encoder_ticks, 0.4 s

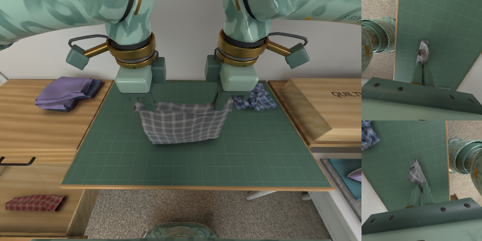R joints 122 31 -86 118 144 -114 37, 410 -90 1055, 10 0 -99, -99 1 -10, 8. L joints 115 27 -80 117 145 -123 44, 409 73 1052, 10 0 -99, 99 -1 10, 3. Torso joints 253. Base. Head 0 52. Camera 178 0 1281, 62 0 -78, 0 -100 0
3434,2399,1065,3395,3688,746,2465,8,3357,2355,1142,3379,3701,650,2545,3,253,0,0,2048,2049,2635

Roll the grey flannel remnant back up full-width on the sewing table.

3526,2398,1083,3440,3760,750,2512,6,3457,2361,1150,3427,3776,667,2596,0,253,0,0,2048,2049,2636
